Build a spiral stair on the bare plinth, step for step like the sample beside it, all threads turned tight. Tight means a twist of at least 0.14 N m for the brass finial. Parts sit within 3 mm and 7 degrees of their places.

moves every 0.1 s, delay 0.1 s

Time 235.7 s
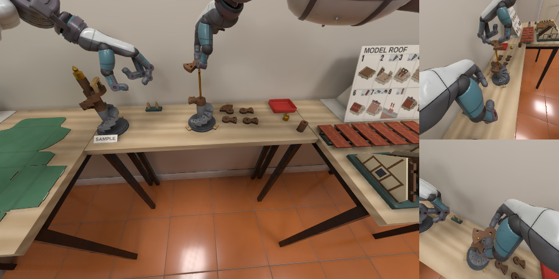C548 R489543373472596495482500598017t525532634i526583635m509555581e617501307 L438556360521595479431499428026t524474633i525410635m509446593e343508263

L502498501501482500500e493505489
L501499502501482500500e493508490
L501499502501483500500e494508492
L501500501501486500500
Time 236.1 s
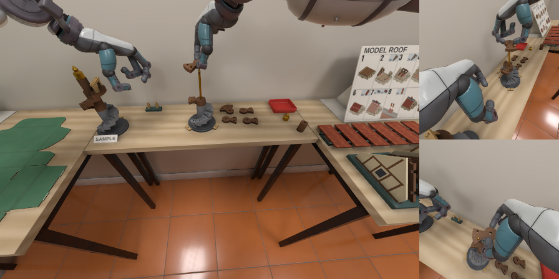C548 R489543373472596495482500598017t525532634i526583635m509555581e617501307 L439556361526596485452499412026t524474633i525410635m509446593e340511259

L501499501501490500500
L501500501501494500500
L501500500500497500500
L500501500500498500500
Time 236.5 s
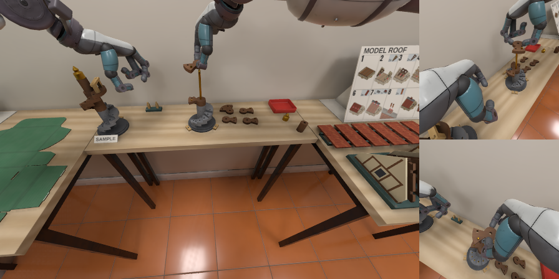C548 R489544373472596495482500598017t525532634i526583635m509555581e616501307 L439556362527596489461500408026t524474633i525410635m509446593e339511258

L500500500
hold
hold
hold
R500500501498502499500
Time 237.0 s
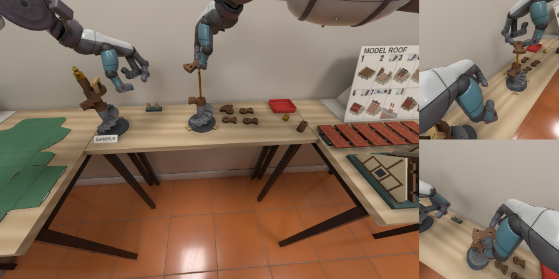C548 R489544373472596495482500598017t525532634i526583635m509555581e616501307 L440556362527596489462500407026t524474633i525410635m509446593e339511258

R500501502495503499500
R500502503491505498500
R500504502489507497500
R500506502492506498500i500496499
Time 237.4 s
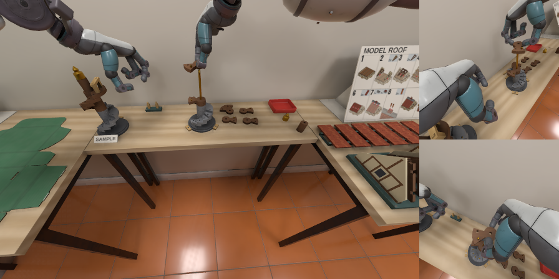C548 R489544374474595486489511599017t525532634i526583635m509555581e612500309 L440556362527596489462500407026t524474633i525410635m509446593e339510258

R500512501495503499500i500497499
R500524500498501499500
R500535500e502512503
R500543500e503515503
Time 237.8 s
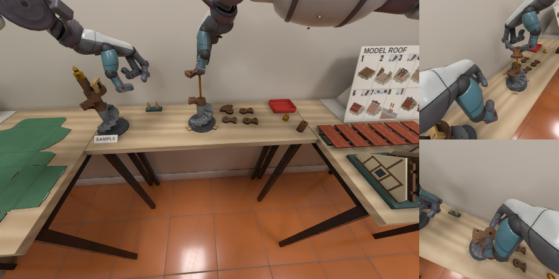C548 R489554374474595483492516598017t525532634i526583636m509555581e611503311 L440556362527596489462500407026t524474633i525410635m509446593e339511258

R500543500e502518504
R500540499e502518504
R500534500e502515503 L500500500
R500524500
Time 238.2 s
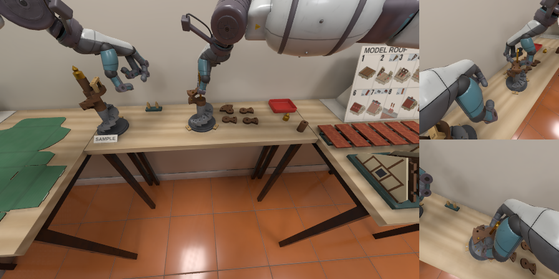C548 R489570374474595483492516598017t525532634i526583636m509555581e612510312 L439556362527596489462500407026t524474633i525410635m509446593e339511257

R500515500
R500507500
R500503500
R500501500
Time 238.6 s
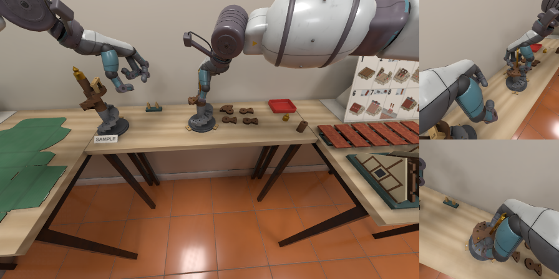C548 R489575374474595483492516598017t525532634i526583636m509555581e612512313 L439556362527596489462500407026t524474633i525410635m509446593e339511258

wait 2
R500500500t500501499i500498499
Rt500500501i500499500
Rt500499500i500501500
hold
Rt500498500i500502500
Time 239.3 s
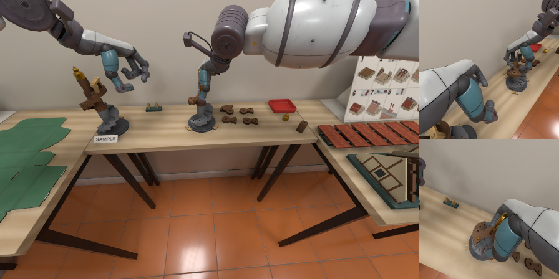C548 R489575374474595483492516598018t525531634i525584636m509555581e612512313 L439556362527596489462500407026t524474633i525410635m509446593e339511258

Rt500498500i500502500
Rt500495500i499505500m500500501
Ri499505500m500499505
Rt499497500m500500507
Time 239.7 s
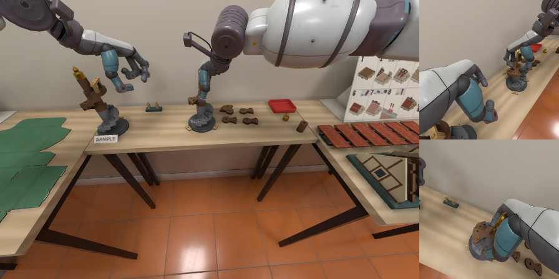C548 R489575374474595483492516598024t525527634i525588636m509555582e612512313 L439556362527596489462500407026t524474633i525410635m509446593e339511258

R500498500m500500507 L502500499500499500500
R502491500m500500506 L508502497500498500500
R508483501 L517504494500496501500
R524477503m500500503 L531507488500493501500e504503510
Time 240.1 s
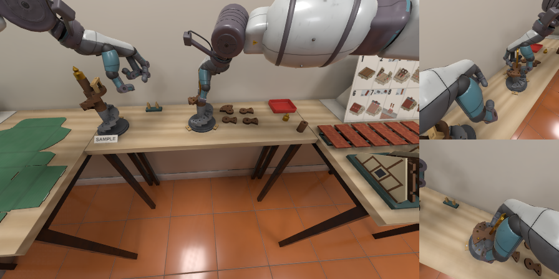C548 R489572374474595483492516598026t524526634i525590636m509554591e613511312 L442557361528596490464500407026t524474633i525410635m509446593e340510258

R538473505 L543509484500490500500e507502515
R542466508 L549511482500488500500
R539460510e522487480 L551510482501487500500
R536458510e517485482 L551512482501487500500
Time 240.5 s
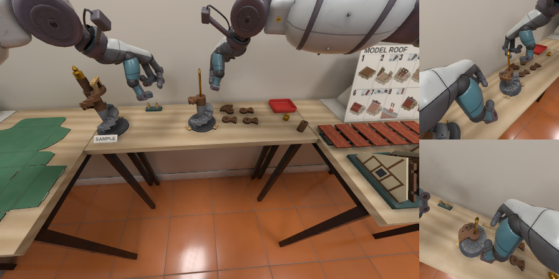C548 R504559377474595483492515598027t524526634i525590636m509555593e623507304 L459560354528596494479500402026t524474633i525410635m509446593e345508267

R534458510 L550513483501487500500
R534458511 L551514487500487500500
R534460511 L552516493500487500500e540489546
R530466509 L552519500500487500500e547491549
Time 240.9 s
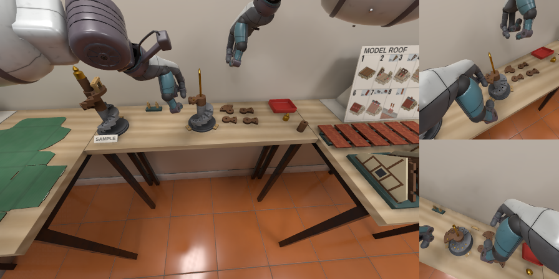C548 R519541381474595483492515598027t524526634i525590636m509555593e630503297 L481566349529596500498501400026t524474633i525410635m509446593e359503284

R523473507 L551521505501488500500e553494549
R514482505 L548523512501488500500e554500547
R508489503 L544525518501488500500e557506544
R504495502 L542526523500489500500e555509539
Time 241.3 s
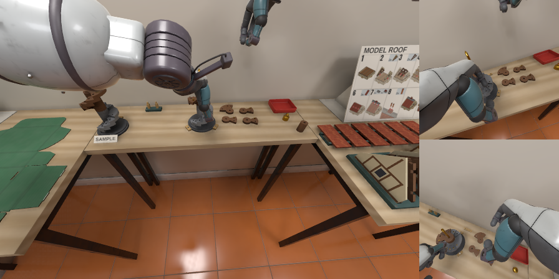C548 R527531383474595483492516598027t524526634i525590636m509555593e631501295 L501575352529596506516501401026t524474633i525410635m509446593e382503303

R503497501 L541526526501489500500e555512535
L540526527501489500500e555513531
R501500500 L540526526501489501500e555516528
L539526526501490501500e555516524
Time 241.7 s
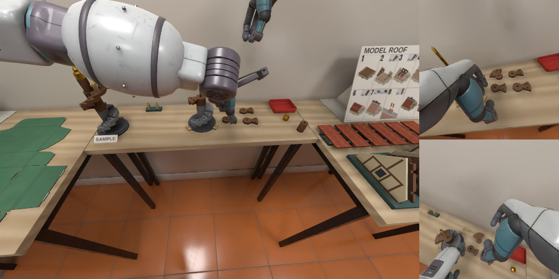C548 R528530383474595483492516598027t524526634i525590636m509555593e631501295 L519586363527596510532501405026t524474633i525410635m509446593e405508316

L537525525501490500500e553519520
L531522521501491500500e544516514
L524516516501493500500e534514510
L516508512501496500500e524508506
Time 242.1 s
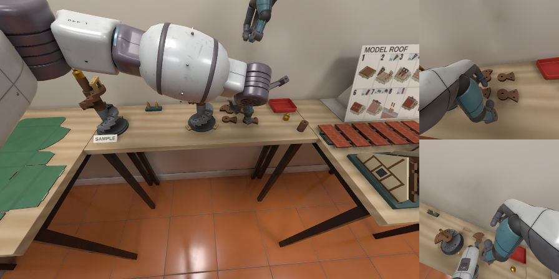C548 R528531384474595483492516598027t524526634i525590636m509555593e631501294 L533596372525596514544502410026t524474633i525410635m509446593e424516323

L509509506500497500500e515508504
L504502506
hold
L500501500
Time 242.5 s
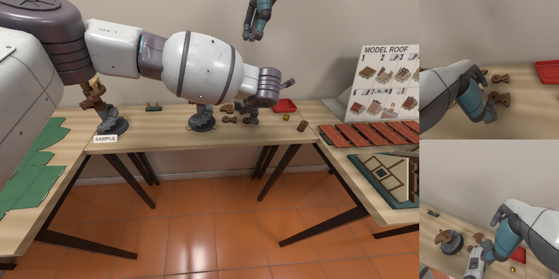C548 R528530383474595483492516598027t524526634i525590636m509555593e631501294 L537598375524596515548502412026t524474633i525410635m509446593e428517324

hold
hold
L501501500
L503506501
L505511503501500500500
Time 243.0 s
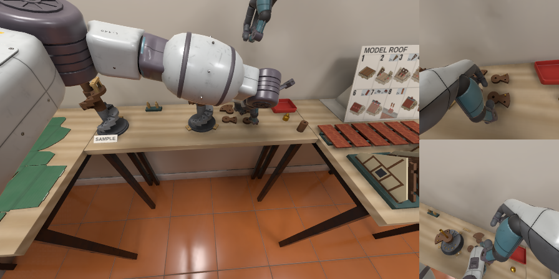C548 R528530383474595483492516598027t524526634i525590636m509555593e631501294 L538598375524596516548502412026t524474633i525410635m509446593e429517324

L506517504
L505519503e507509502
L503516501
L501510500
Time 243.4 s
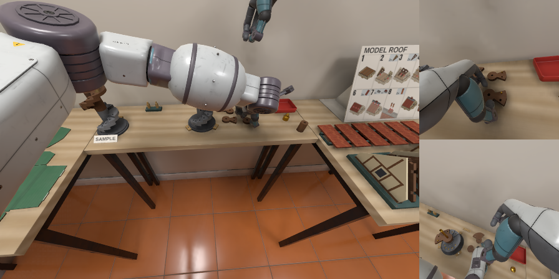C548 R528530383474595483492516598027t524526634i525590636m509555593e631501294 L540605377524596516548503412026t524474633i525410635m509446593e432521325

L500506500
hold
L500503500
Lt500501500
